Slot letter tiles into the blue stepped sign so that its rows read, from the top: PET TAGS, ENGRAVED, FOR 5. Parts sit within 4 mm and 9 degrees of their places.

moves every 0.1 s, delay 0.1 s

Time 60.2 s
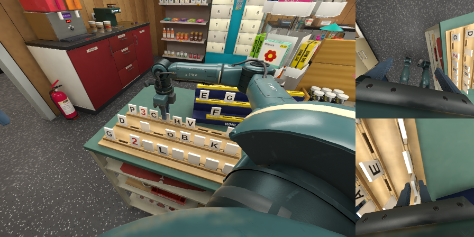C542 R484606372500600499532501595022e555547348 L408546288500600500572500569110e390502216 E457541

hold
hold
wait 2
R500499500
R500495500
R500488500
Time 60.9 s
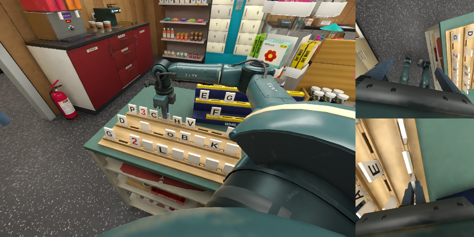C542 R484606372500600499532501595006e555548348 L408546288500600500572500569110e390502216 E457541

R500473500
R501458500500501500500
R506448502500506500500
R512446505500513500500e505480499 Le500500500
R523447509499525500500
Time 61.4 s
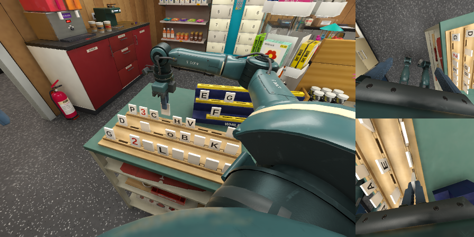C542 R485590372500600500535500594006e556543348 L408546288500600500572500569110e390502216 E457541

R532450513499536500500
R540461516500543500500
R543473518500547499500
R545485519500550499500
R545494520500550500500
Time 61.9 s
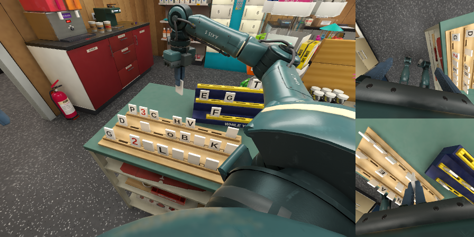C542 R502568379499600499584501555006e565536345 L408546288500600500573500569110e390502216 E457541

R545500519500550500500
R544501519500550500500
R544501519500550499500
R544500519500550499500
R544500519500550499500
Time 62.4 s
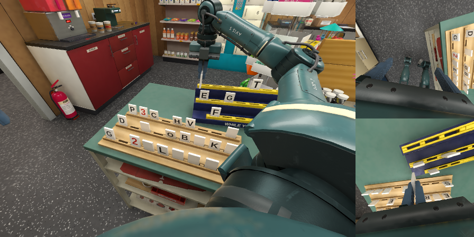C542 R525566389499600500595501468006e576537340 L408546288500600500572500569110e390502216 E457541

R545500519501550500500
R544500518501549500500
R544500518500549500500
R541500517500545499500
R537500516500541499500
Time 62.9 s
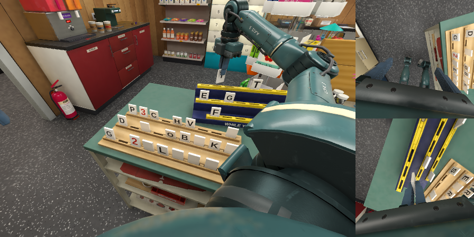C542 R548566399499600501535501406006e581538337 L408546288500600500572500569110e390502216 E457541

R528500512500532499500
R519501508500523500500
R510503505500512500500
R505506502500505500500
R501511501
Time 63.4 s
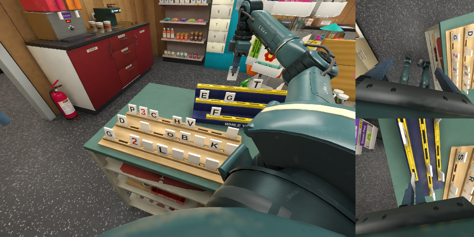C542 R561567405500600500484500401006e581538337 L408546288500600500572500569110e390502216 E457541

R500515500
R499513500
R500508500
hold
hold
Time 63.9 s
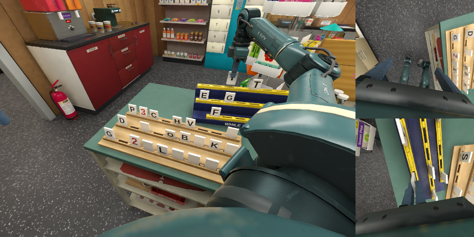C542 R561572405500600500483500401006e582539336 L408546288500600500572500569110e390502216 E457541

hold
R501500499
R502500499
R501503500
R498506500
R497509500
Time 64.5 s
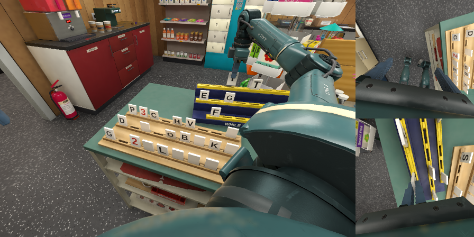C542 R562573405500600500483500401006e583539336 L408546288500600500573500569110e390502216 E457541

R498510500
R500509500
R502507500
hold
hold
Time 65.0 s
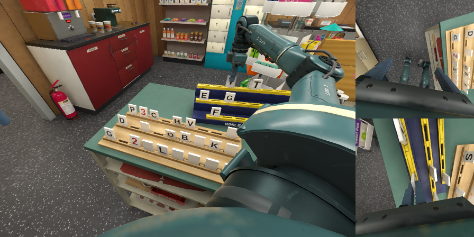C542 R561578405499600501483500401006e584540335 L408546288500600500573500569110e390502216 E457541

hold
R502502500
R502504500
hold
hold
hold
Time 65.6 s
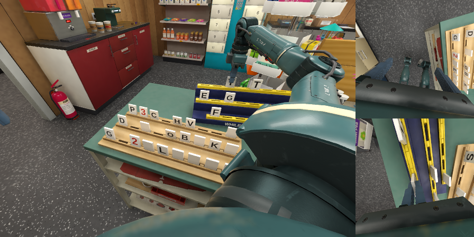C542 R561579405499600501483500401006e584540335 L408546288500600500572500569110e390502216 E457541

R502502500
R502503500
R502503500
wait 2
R502503499
R502505499
hold
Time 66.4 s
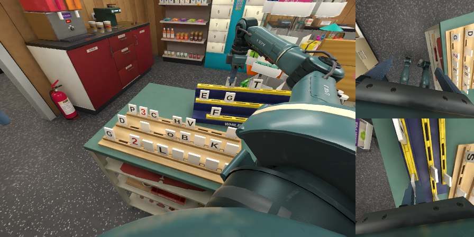C542 R561579405499600501483501401006e584540335 L408546288500600500573500569110e390502216 E457541

R502505500
hold
hold
R501502500500500500516
R500499500
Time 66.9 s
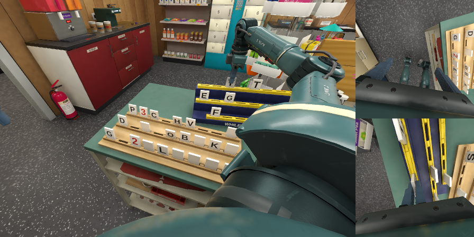C542 R561579405500600501483501401006e584540335 L408546288500600500573500569110e390502216 E457541

R499493500
R499486499
R498475499500499500500
R496467499500497500500
R485469498500489499500
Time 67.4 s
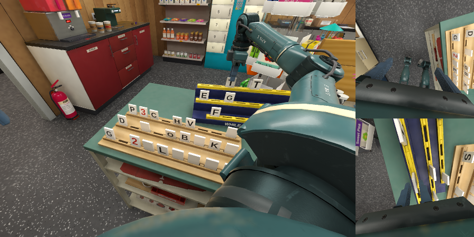C542 R561574405499600501484501401022e583539335 L408546288500600500572500569110e390502216 E457541

R473478496501480498500
R457489494501469497500
R446496493502460497500
R438499492502455496500
R436500492503453497500
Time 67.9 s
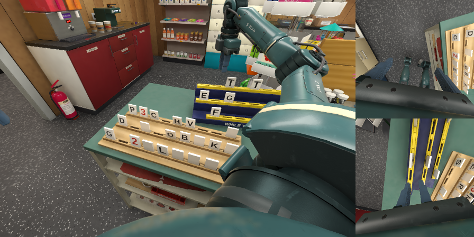C542 R544564403502600503526503404022e576538340 L408546288500600500573500569110e390502216 E457541

R435500492504452498500
R434500492504452498500e474497511
R433500491504452499500e472495511
R433499491504453500500
R433500491504452501500
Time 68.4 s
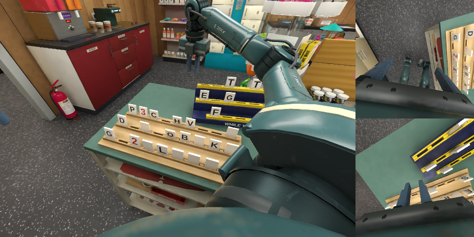C542 R510564398501599512590504457022e563537346 L408546288500600500572500569110e390502216 E457541

R433500491505452501500
R432500491504452502500
R433502490504452503500
R432511489503452504500
R434521489503453504500
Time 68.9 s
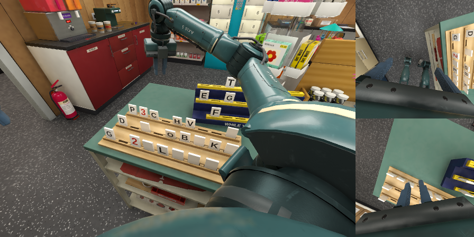C542 R475564393486598514591507541022e544536350 L408546288500600500572500569110e390502216 E457541

R438533490502456504500
R446542491502461504500
R460545493501471503500
R473544495501480502500
R486538498500489501500
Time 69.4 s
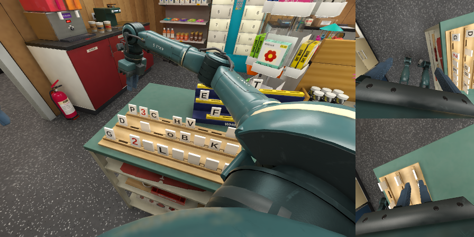C542 R446581387474597502541509591022e524543349 L408546288500600500573500569110e390502216 E457541

R495532500500496501500
R500524501
R501516500
R500508500
R500504500
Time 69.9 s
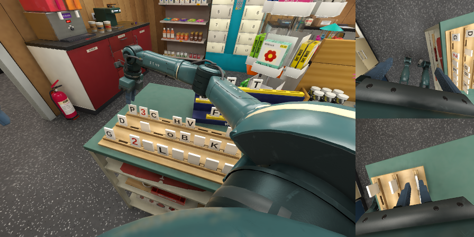C542 R442596387473596499531510594022e521550348 L408546288500600500573500569110e390502216 E457541

hold
hold
R500500500
hold
hold
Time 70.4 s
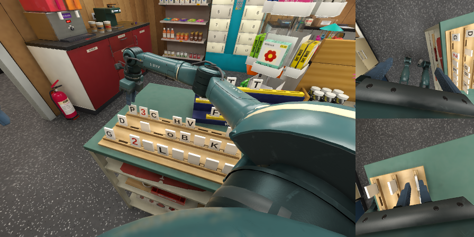C542 R442597387473596500532509594022e521550348 L408546288500600500572500569110e390502216 E457541

hold
hold
hold
hold
hold
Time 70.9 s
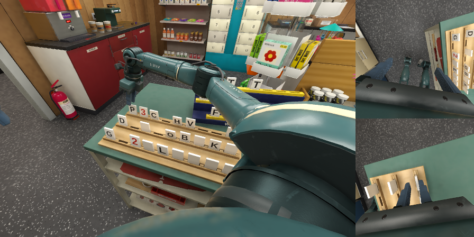C542 R442597387473596500532509594022e521550348 L408546288500600500572500569110e390502216 E457541

hold
hold
hold
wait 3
R500505500500500499500
R500511500
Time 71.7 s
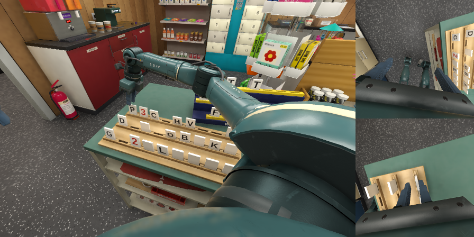C542 R442597387473596500532509594022e521550348 L408546288500600500572500569110e390502216 E457541

R499516500500499499500
R499516501
R500514500
R500511500
R500507500
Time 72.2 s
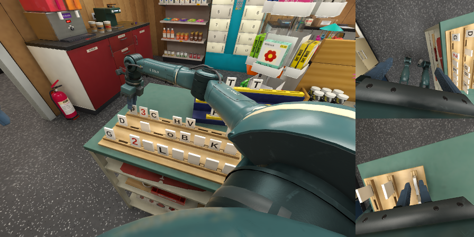C542 R442604387474597499531509595022e520553348 L408546288500600500573500569110e390502216 E457541

R500503500500500500478
hold
hold
hold
hold
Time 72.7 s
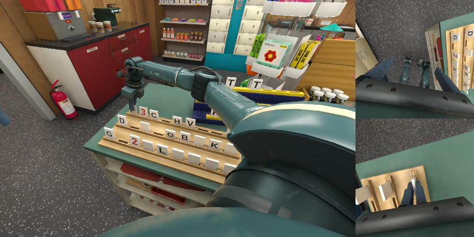C542 R442606387474597499531509595007e520554348 L408546288500600500573500569110e390502216 E457541

hold
hold
R500495500
R500488500
R500473500
R501459500
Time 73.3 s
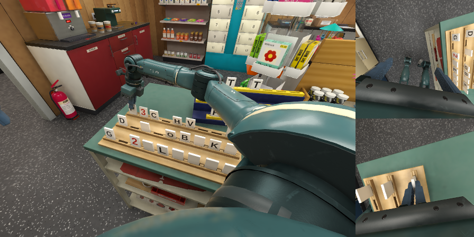C542 R442603387474597499531509595006e520553348 L408546288500600500572500569110e390502216 E457541

R508449502
R518446504
R535450508501498500500
R550456512501497499500
R561469515501497499500
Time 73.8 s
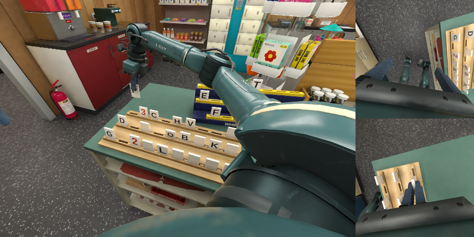C542 R452577389474597500529508595006e526542350 L408546288500600500573500569110e390502216 E457541

R566482516501497499500
R568493517502496499500
R568498517502496499500
R568500517502497499500
R568501517501497499500
